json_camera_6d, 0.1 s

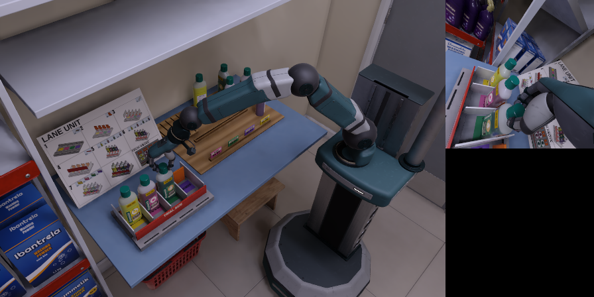R -210 66 1295, 0 68 73, -99 8 -8, 25, tips 16 25 125, 21 65 125, 4 65 125. Base. Camera 2022, 1 -69 -72
{"arm": {"position": [-0.210, 0.066, 1.295], "rotation": [0.109, 0.725, -0.680, -0.994, 0.077, -0.076], "gripper": 0.025, "thumb": [0.016, 0.025, 0.125], "index": [0.021, 0.065, 0.125], "middle": [0.004, 0.065, 0.125]}, "base": [0.000, 0.000, 0.000]}

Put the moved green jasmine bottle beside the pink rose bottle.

{"arm": {"position": [-0.210, 0.067, 1.297], "rotation": [0.110, 0.724, -0.681, -0.994, 0.078, -0.077], "gripper": 0.010, "thumb": [0.017, 0.034, 0.123], "index": [0.020, 0.059, 0.124], "middle": [0.004, 0.062, 0.124]}, "base": [0.000, 0.000, 0.000]}
